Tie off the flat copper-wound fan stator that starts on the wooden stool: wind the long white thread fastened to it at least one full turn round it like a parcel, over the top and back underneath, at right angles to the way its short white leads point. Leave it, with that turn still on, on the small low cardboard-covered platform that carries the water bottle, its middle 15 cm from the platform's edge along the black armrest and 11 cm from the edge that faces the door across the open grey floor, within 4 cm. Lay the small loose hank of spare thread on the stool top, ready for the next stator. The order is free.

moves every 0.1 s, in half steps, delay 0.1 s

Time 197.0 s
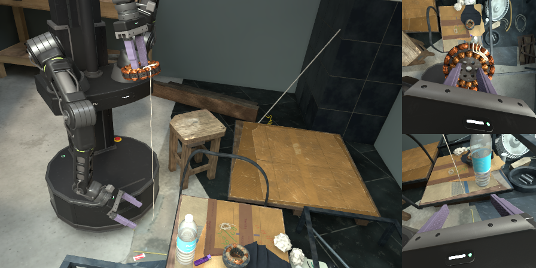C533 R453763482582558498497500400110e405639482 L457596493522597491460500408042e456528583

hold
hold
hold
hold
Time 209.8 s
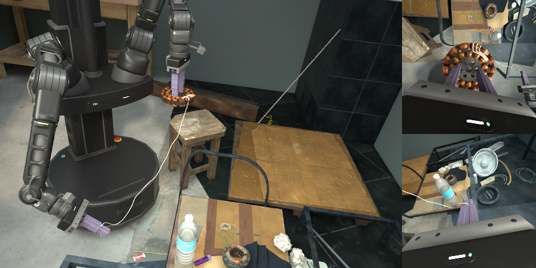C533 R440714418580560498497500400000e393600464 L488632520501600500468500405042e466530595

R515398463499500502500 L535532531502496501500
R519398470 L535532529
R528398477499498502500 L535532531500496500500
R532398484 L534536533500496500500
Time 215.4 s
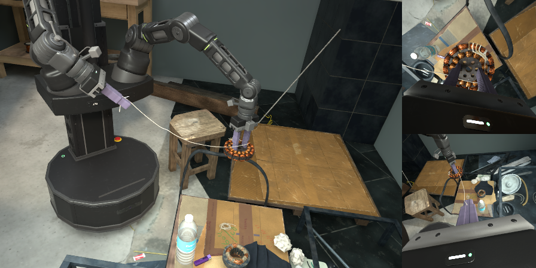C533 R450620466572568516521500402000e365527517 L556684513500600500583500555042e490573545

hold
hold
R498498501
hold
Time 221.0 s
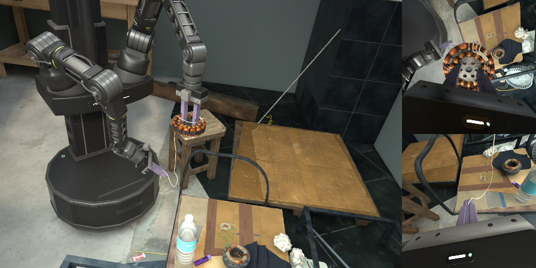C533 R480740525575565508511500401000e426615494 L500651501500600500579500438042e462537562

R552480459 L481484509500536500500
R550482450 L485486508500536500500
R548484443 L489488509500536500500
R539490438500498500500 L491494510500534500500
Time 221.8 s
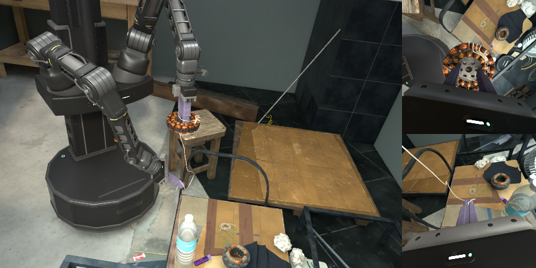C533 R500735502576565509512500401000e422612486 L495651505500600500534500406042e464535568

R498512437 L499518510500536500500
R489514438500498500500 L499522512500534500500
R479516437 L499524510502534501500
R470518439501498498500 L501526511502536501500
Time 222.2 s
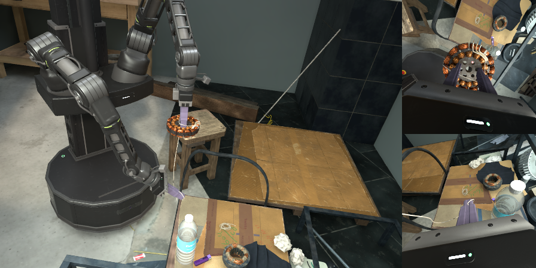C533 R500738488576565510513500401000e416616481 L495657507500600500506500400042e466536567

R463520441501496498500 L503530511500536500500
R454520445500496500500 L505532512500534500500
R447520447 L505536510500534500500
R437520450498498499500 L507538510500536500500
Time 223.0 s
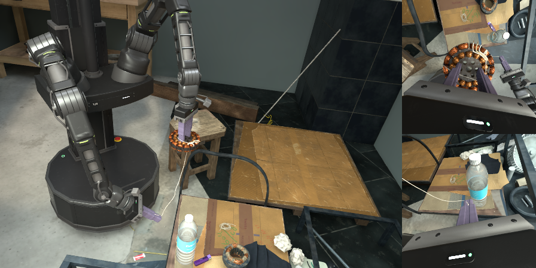C533 R476747463575564513518500402000e402623471 L498678511500600500451500413042e475544560

R394496484501498502500 L514560510500536500500
R394492498501496502500 L518566511500534500500
R396488513499496502500 L519568512500532500500
R398484528499498502500 L521574513500532500500
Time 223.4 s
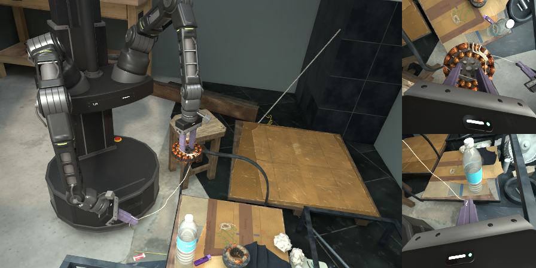C533 R453747459574565515519500402000e392619465 L501693513500600500429500429042e482554554

R405478541499498502500 L524582511498530499500
R420470554 L525588514500528500500
R438462563 L527590514501526498500
R463454570 L526592512499522498500
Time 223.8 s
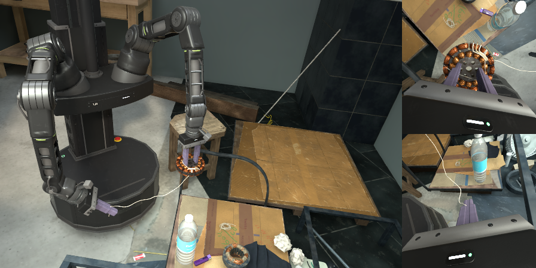C533 R432742468573567515520500402000e383612460 L506714516499600500414500448042e491569549

R484448577e501460498 L525592514500520500500
R508440579501500498500e514456502 L525590516500518500500
R526438576501502496500 L525588516498516499500
R534442560501502496500 L519572514498510499500
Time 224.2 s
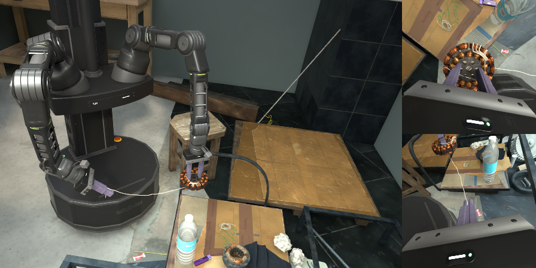C533 R427731484573566514520500402000e382602459 L512737518500600500407500463042e498590546

R534452541501502496500 L513550512500504500500
R519472522 L508520507
R506490508
hold
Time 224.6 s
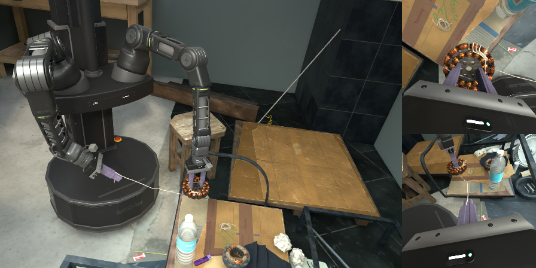C533 R433721493575565513518500402000e385596460 L515751521499600500405499468042e500604548

hold
L500492500
hold
R500500500
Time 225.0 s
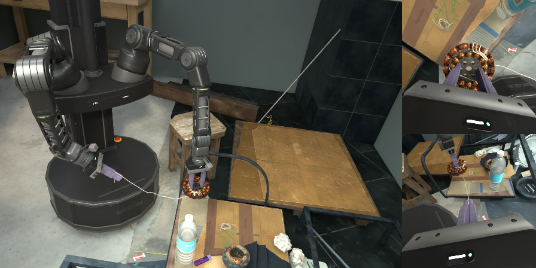C533 R434721493575565514518500402000e385596460 L515750521500600500405500468042e500603548

hold
hold
hold
hold
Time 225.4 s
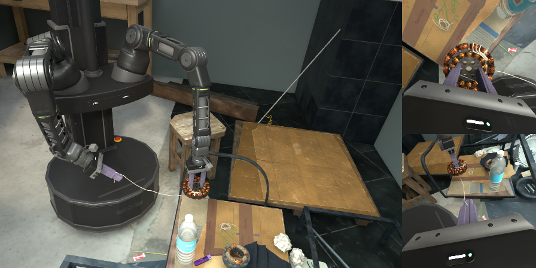C533 R434721493575565514518500402000e385596460 L515751521500600500405500468042e500604548

R500498500
hold
hold
hold
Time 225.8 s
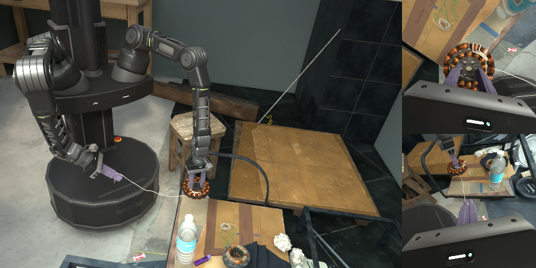C533 R434721493575565514518500402000e385596460 L515751521500600500405500468042e500604548

hold
hold
hold
hold
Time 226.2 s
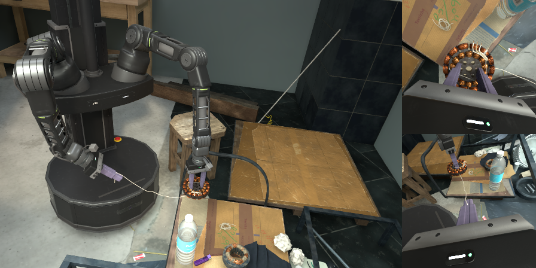C533 R434721493575565514518500402000e385596460 L515751521500600500405500468042e500604548

hold
hold
hold
hold
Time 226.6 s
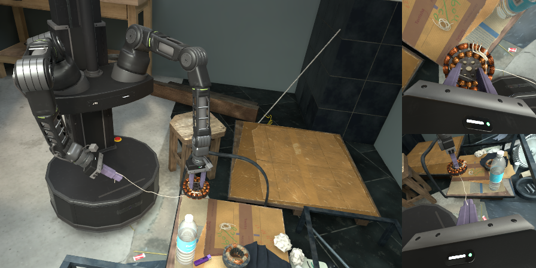C533 R434721493575565514518500402000e385596460 L515751521500600500405500468042e500604548

hold
hold
hold
hold
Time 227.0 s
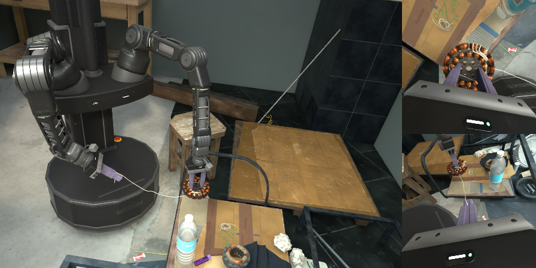C533 R434721493575565514518500402000e385596460 L515751521500600500405500468042e500604548

hold
hold
hold
hold
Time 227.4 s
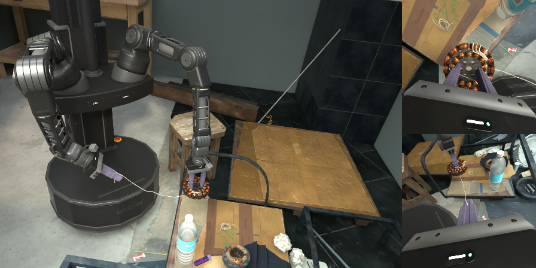C533 R434721493575565514518500402000e385596460 L515751521500600500405500468042e500604548

hold
hold
hold
hold
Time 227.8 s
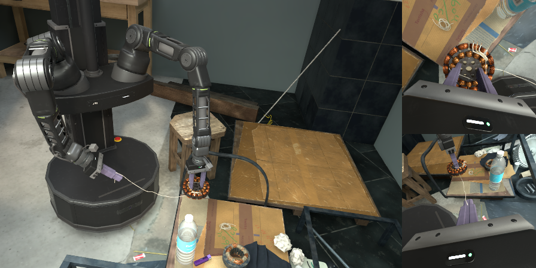C533 R434721493575565514518500402000e385596460 L515751521500600500405500468042e500604548

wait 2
R499502502e500504500 L499494502e502496501
R499512502e500514500 L499504502e502506501
R500524500e500526500 L500516500e502518501
R500534500e502538501 L500526500e502530501
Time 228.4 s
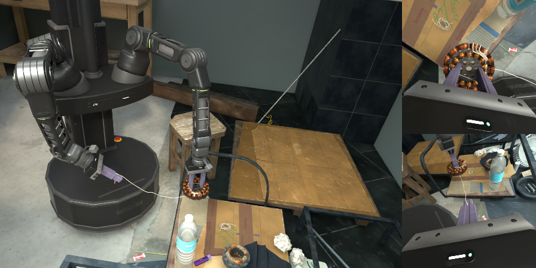C533 R434723493575565514518500402000e385597460 L515753521500600500405500468042e500605548

R499542502e502544501 L500534500e500538500
R499544502e500548500 L500538500e500542500
R499538502e500540500 L500532500e500534500
R500534500e500536500 L500526500e500528500
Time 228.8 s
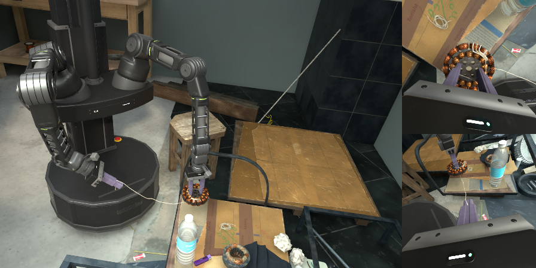C533 R434733493575565514518500402000e385606460 L515762521500600500405500468042e500614548

R500530500e500532500 L500522500e500524500
R499530502e500532500 L500522500e500524500
R499534502e502538501 L500526500e502530501
R500532500e502534501 L500524500e502526501
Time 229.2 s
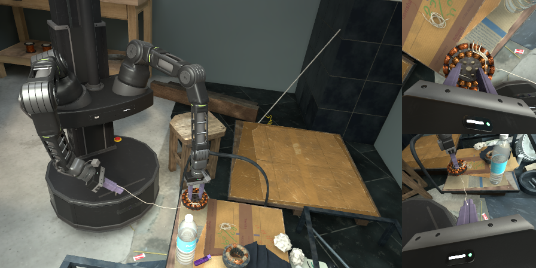C533 R434740493575565514518500402000e385614460 L515770521500600500405500468042e500622548

R498532499e500534500 L500524500e502526501
R498534501e500538500 L500526500e502530501
R499532502e500536500 L499526502e501528498
R500534500e500536500 L500528500e500530500
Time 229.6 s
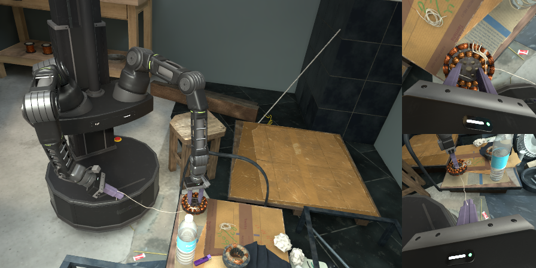C533 R434748493575565514518500402000e385622460 L515778521500600500405500468042e500630548

R500532500e500536500 L501526498e502528501
R499532502e500534500 L500524500e502528501
R500532500e500534500 L500524500e501524498
R500526500e501528502 L500520500e502520499
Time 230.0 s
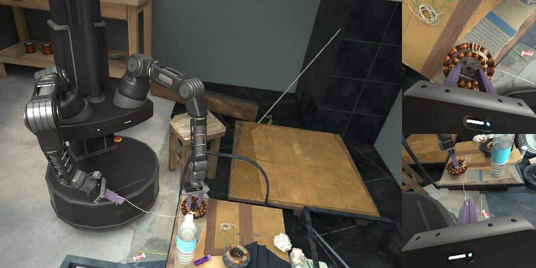C533 R434756493575565514518500402000e385630460 L515785521500600500405500468042e500637548

R499514502 L500508500e500510500
Le501498502
hold
hold
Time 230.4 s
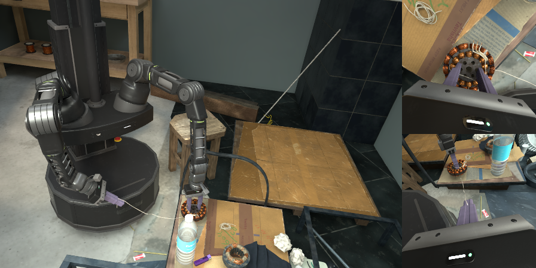C533 R434758493575565514518500402000e385633461 L515788521500600500405500468042e500641548

hold
hold
hold
hold
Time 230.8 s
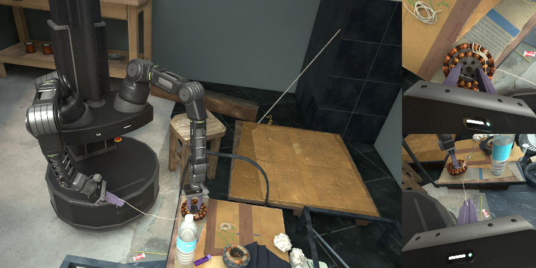C533 R434758493575565514518500402000e385633461 L515788521500600500405500468042e500641548

R490512497 L500508500
R481524494 L500522500
R483526495 L498526501
R488522497 L500518500
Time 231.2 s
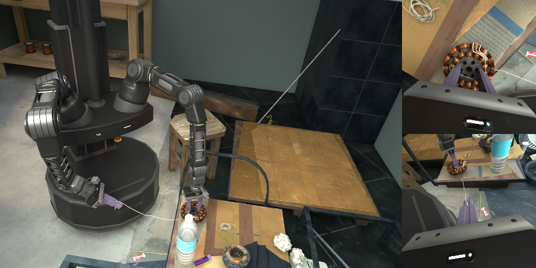C533 R431762493575565514518500402000e384636460 L515793521500600500405500468042e500645548

R494520498 L500514500
R498518501 L500512500
R500510500
L500500500
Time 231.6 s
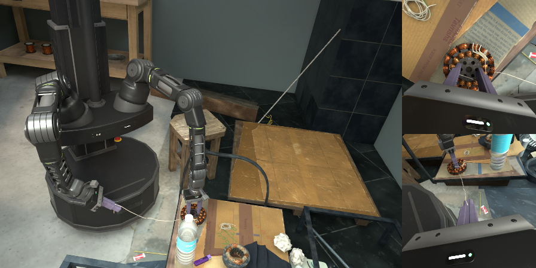C533 R430766492575564514518500402000e383641460 L515797521500600500405500468042e500650548

R500500500
hold
hold
hold
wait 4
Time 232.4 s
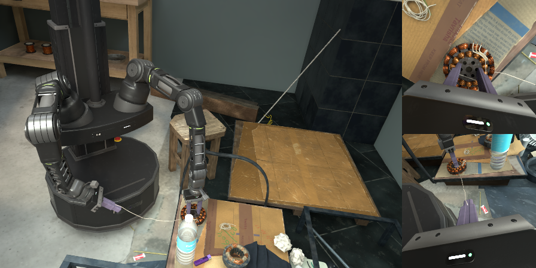C533 R430767492575565514518500402000e383641460 L515797521500600500405500468042e500650548

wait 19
L500498500501500498474
hold
hold
hold
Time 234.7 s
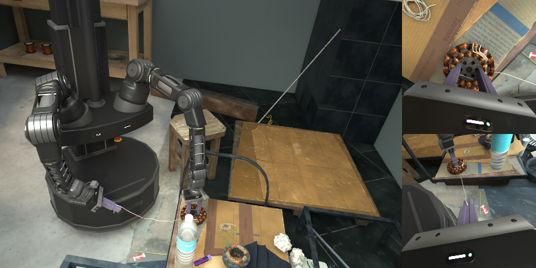C533 R430767492575565514518500402000e383641460 L515797521500600500405500468042e500650548

hold
L499498502500500500500
hold
L500496500
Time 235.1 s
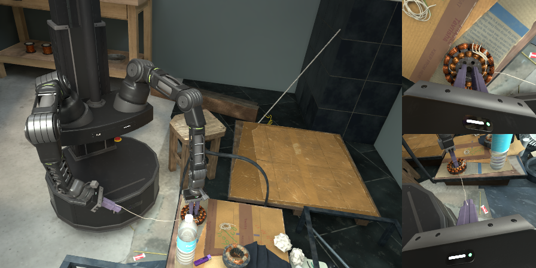C533 R430767492575565514518500402000e383641460 L515797521500600500405500468016e499650548

L499482496
L500464492
L503444488
L501430490
